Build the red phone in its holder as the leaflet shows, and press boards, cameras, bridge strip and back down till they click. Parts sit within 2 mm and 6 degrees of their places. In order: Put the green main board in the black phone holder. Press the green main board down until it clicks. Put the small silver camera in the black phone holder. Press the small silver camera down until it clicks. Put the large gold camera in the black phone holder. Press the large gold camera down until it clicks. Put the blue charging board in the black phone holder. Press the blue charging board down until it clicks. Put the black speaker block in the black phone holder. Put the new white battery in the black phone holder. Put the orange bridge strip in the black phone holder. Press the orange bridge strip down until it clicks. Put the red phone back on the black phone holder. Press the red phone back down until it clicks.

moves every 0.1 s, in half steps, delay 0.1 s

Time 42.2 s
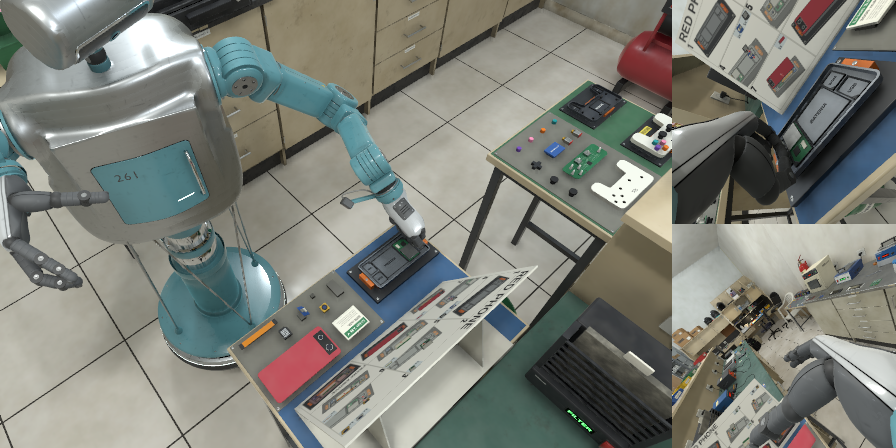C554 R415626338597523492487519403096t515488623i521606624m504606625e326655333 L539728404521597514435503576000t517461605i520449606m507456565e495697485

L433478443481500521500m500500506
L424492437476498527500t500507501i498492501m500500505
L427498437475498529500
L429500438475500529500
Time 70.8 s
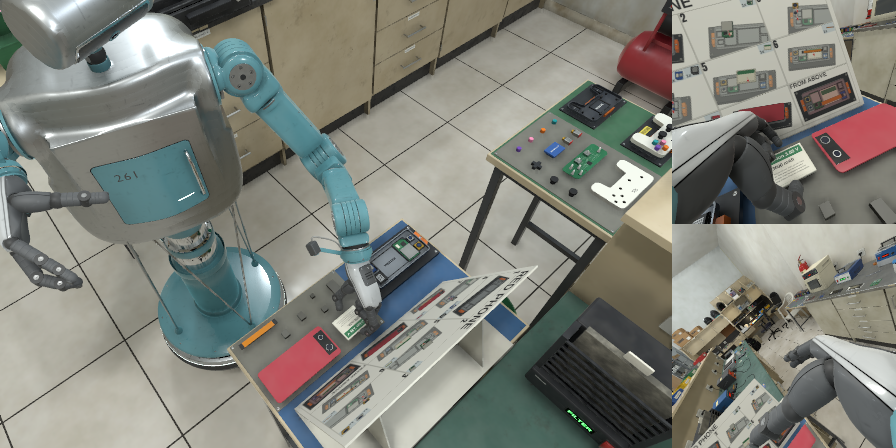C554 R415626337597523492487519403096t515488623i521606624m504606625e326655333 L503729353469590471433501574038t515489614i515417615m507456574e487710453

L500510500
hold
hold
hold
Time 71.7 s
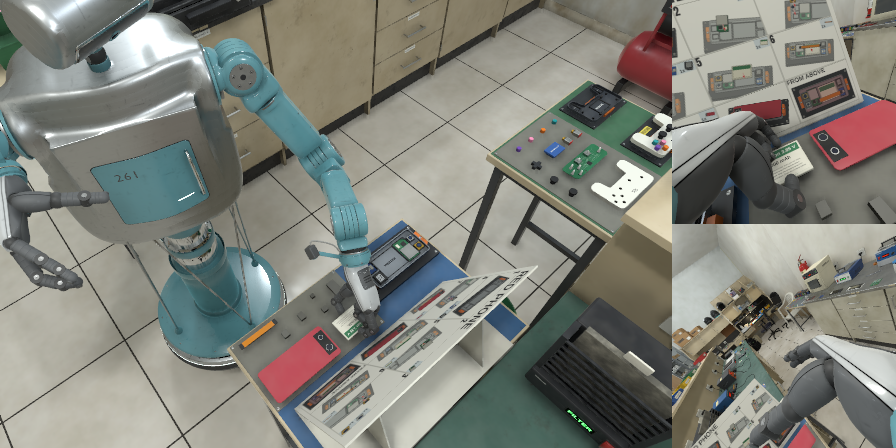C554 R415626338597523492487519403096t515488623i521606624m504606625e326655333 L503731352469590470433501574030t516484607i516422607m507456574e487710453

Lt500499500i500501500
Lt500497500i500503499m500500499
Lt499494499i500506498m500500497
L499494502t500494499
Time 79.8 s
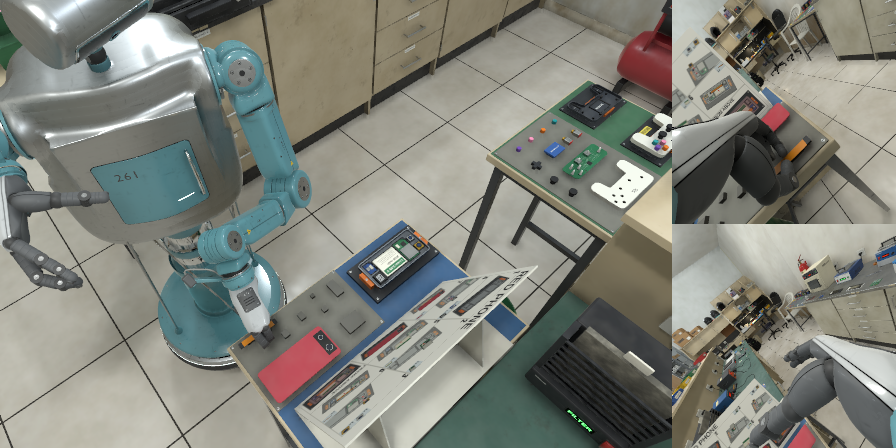C554 R415626338597523492487519403096t515488623i521606624m504606625e326655333 L455732347503600495443506582001t517466607i518443609m506456574e467715431

Lt501497498i501504498
L502490501t500496498i500505498m500500497
L503474502m500500497
L518466513t500497499i501505498m500500497
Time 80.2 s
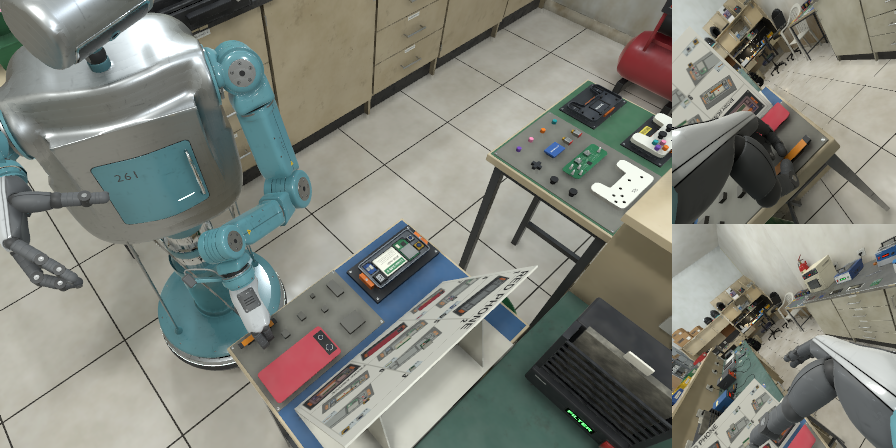C554 R415626338597523492487519403096t515488623i521606624m504606625e326655333 L455732347503600495443506582000t518465605i519444607m507456571e467715431

L542468527t500498499i501504498m500500497
L568480543m500500497
L584492554e558494560
L591498559e561490573
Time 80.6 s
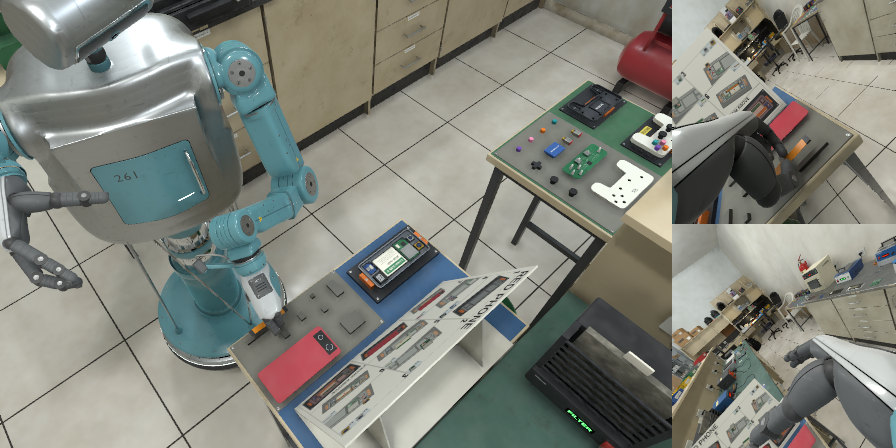C554 R415626338597523492487519403096t515488623i521606624m504606625e326655333 L463726353502600495443506582000t518465606i519444608m507456567e472714435

L592500560e558486577
L593500563
L593500563
L594500561
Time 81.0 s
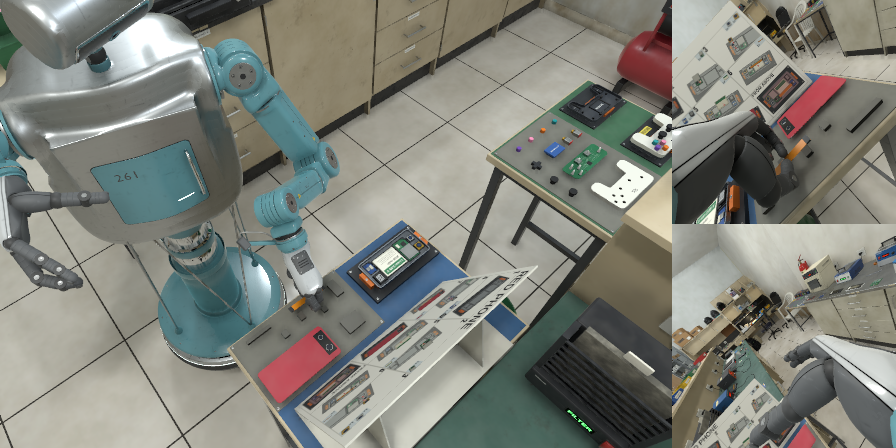C554 R415626338597523492487519403096t515488623i521606624m504606625e326655333 L483726365502600495443506582000t518465606i519444608m507456566e485711452

L594500561503498500500
L592500560
L592500560
L585500557
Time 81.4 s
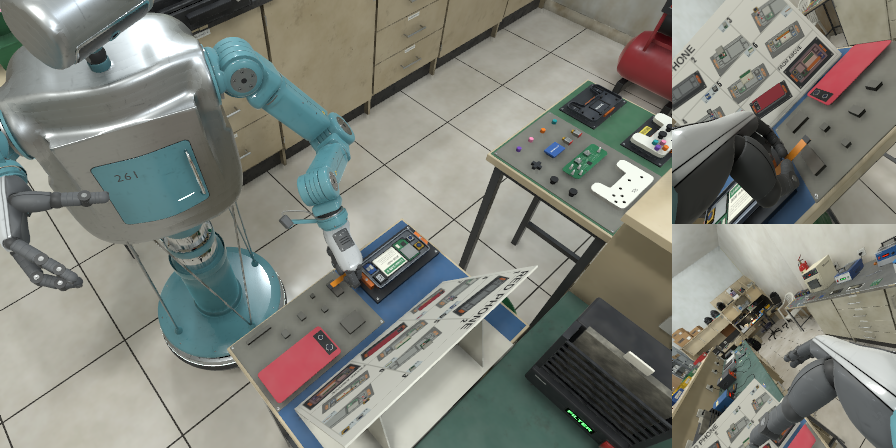C554 R415626338597523492487519403096t515488623i521606624m504606625e326655333 L503726379502600496442505582000t518465606i519444608m507456566e494704469

L575500550
L562502541
L547500531
L529500518
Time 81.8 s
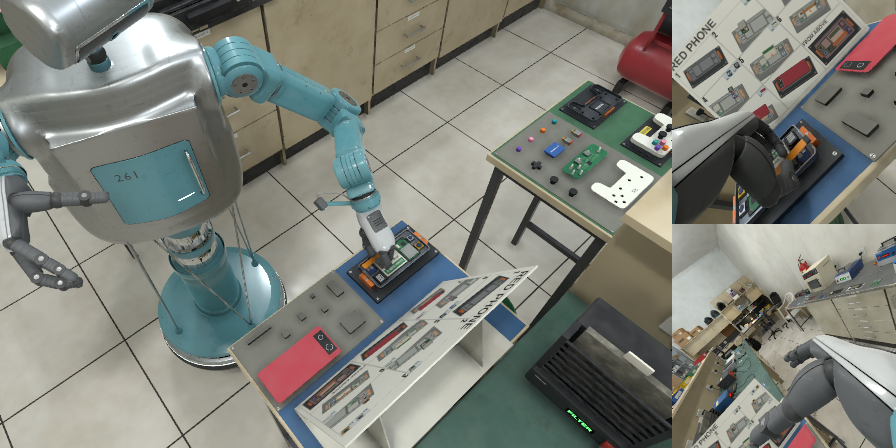C554 R415626338597523492487519403096t515488623i521606624m504606625e326655333 L520726389502600496442505582000t518465606i519444608m507456566e497697482

L513500506
hold
hold
L500504500502504497500
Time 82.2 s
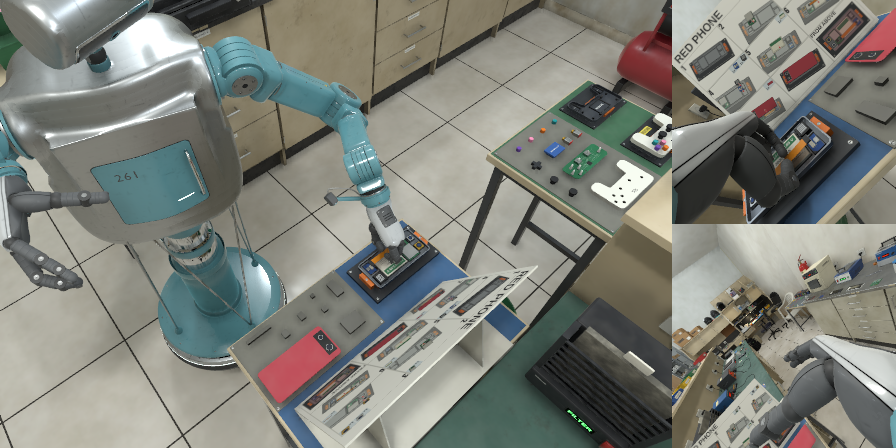C554 R415626338597523492487519403096t515488623i521606624m504606625e326655333 L524726392503600496442505582000t518465606i519444608m507456566e497695484

L501506498506508495500
L500508497507506497500
L500508497
L500508500500502500500
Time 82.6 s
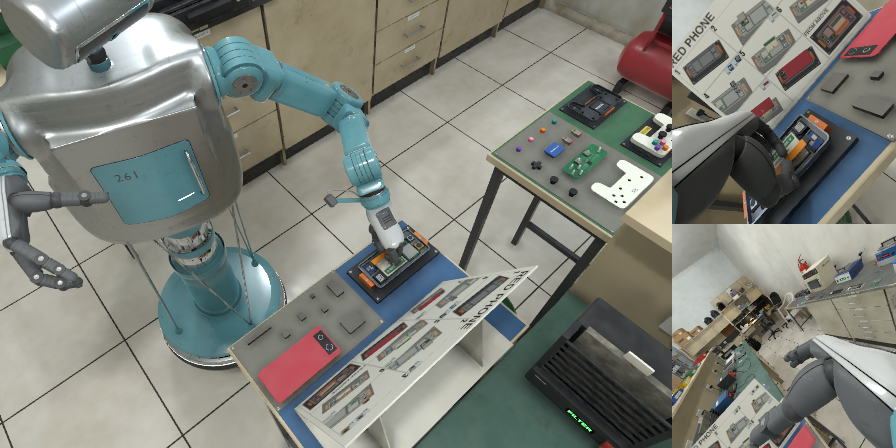C554 R415626338597523492487519403096t515488623i521606624m504606625e326655333 L524727391505600499445503584000t518465606i519444608m507456566e498695483

L499506502
hold
hold
L500500500
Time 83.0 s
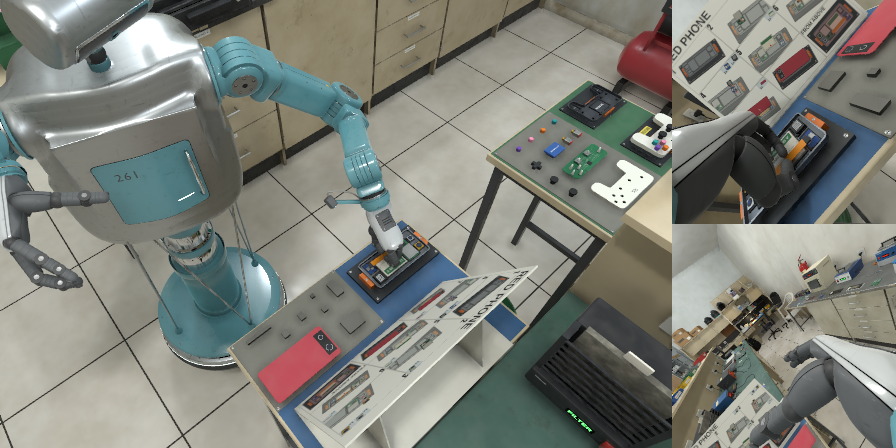C554 R415626338597523492487519403096t515488623i521606624m504606625e326655333 L524728392505600499446504584000t518465606i519444608m507456566e498695483

hold
Lt499498499i500503498m500500501
Lt500499500i500501500m500500501
Lt500501500i500499500m500500499
Lt500502500i500498500m500500499
Lt500503500i500497500
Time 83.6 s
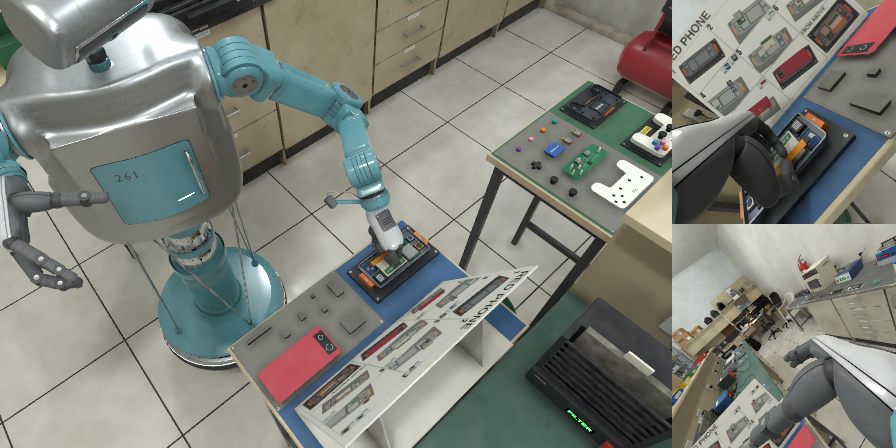C554 R415626338597523492487519403096t515488623i521606624m504606625e326655333 L524728392505600499446503584001t518466606i519444608m507456566e498695483

Lt500504500i499494500m500500502
Lt500502500m500500505
Lm500500506
Lm500500505
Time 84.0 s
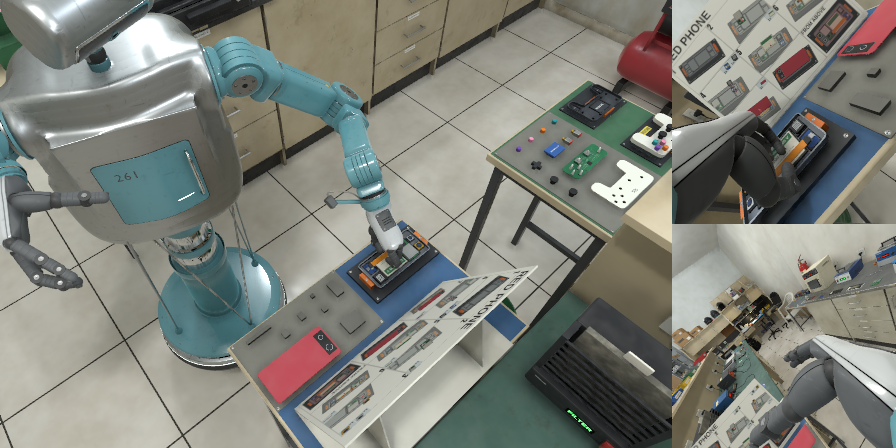C554 R415626338597523492487519403096t515488623i521606624m504606625e326655333 L524728392505600499446504584008t518469606i518438608m507456569e498695483

L500494500m500500503
L500486500
L503484502m500500501
L505488503
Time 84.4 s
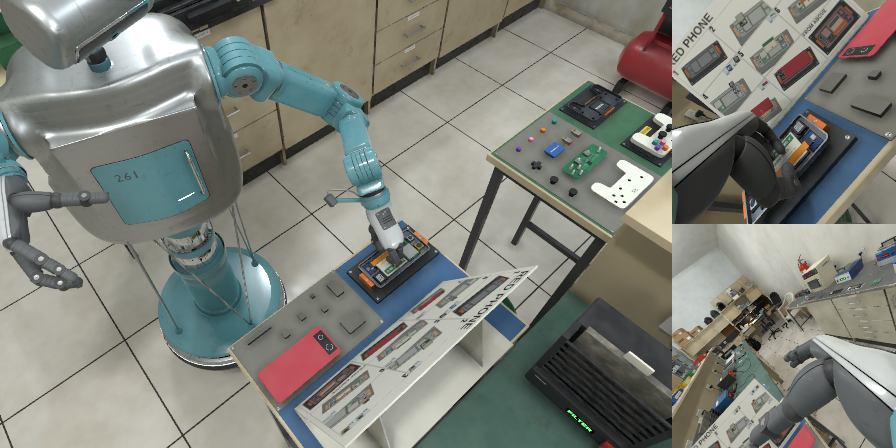C554 R415626338597523492487519403096t515488623i521606624m504606625e326655333 L524726392505600499446504584008t518469606i518437608m507457573e499694483

L505494503
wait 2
Lm499500501
Lt500498501i501503500
L498504499t500495501i501505500
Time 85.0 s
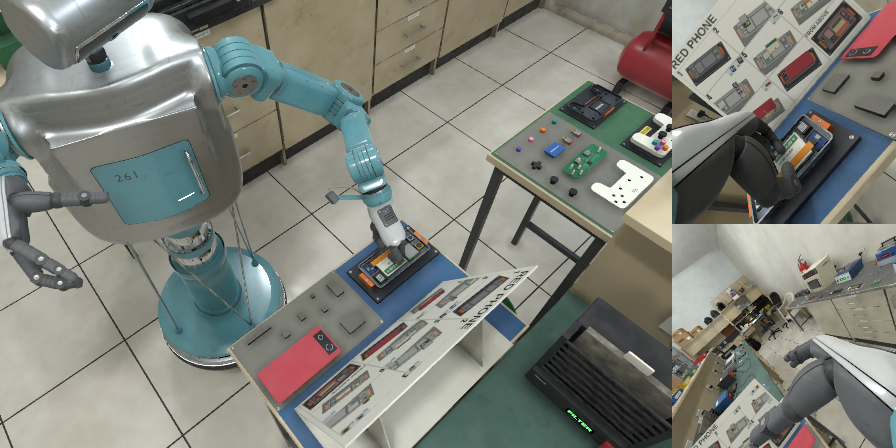C554 R415626338597523492487519403096t515488623i521606624m504606625e326655333 L525725392505600499446504584008t518469606i518437608m506457574e499694484

L497506500
L497508500i500505500
L497508500i500505500
L498510499t499498500i500505500
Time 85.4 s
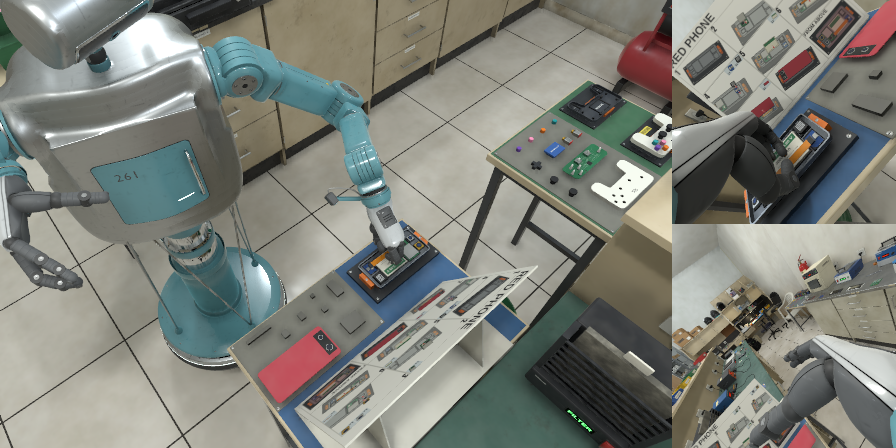C554 R415626338597523492487519403096t515488623i521606624m504606625e326655333 L524726392505600499446503584000t518464607i519443608m506457574e499694484

L500512500i501505499
L500514500t500497499
L500514500i500503500
L499518502t500496500
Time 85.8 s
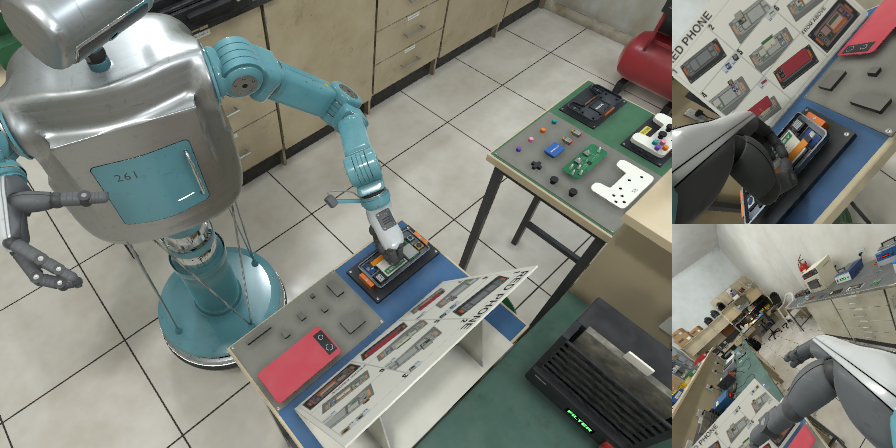C554 R415626338597523492487519403096t515488623i521606624m504606625e326655333 L524728392505600498446504584000t517462606i519448607m506457574e498695484

L499522502
hold
Lt500496501
hold
Lt501499501i500499501
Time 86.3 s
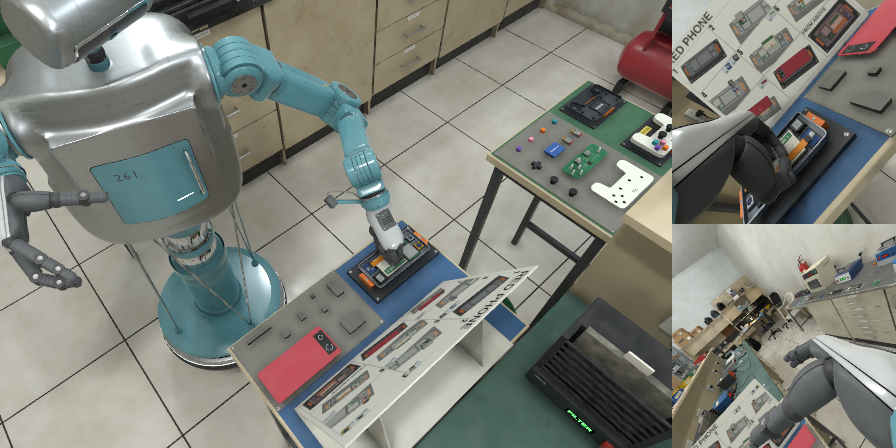C554 R415626338597523492487519403096t515488623i521606624m504606625e326655333 L524728392505600498446505584000t517460606i519448607m506457574e497695484

L500516503t501501500i500500501
L500488500t501508507i498493509
L498454496t499526517i496473518
L486426478t500538517i496460516
L468424458499498502500t498533510
